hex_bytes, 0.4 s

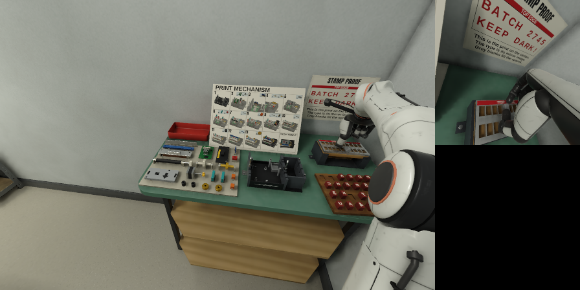R 534 455 616, -1 100 2, 66 -1 75, 7, tips 24 46 154, 25 86 157, 9 64 88, -14 61 79, -31 59 72. Base. Camera 535, 0 60 80, 100 0 0

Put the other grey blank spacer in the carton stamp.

800800800800800800F667F17D78127F581E81F800800800800800800800800800800800800
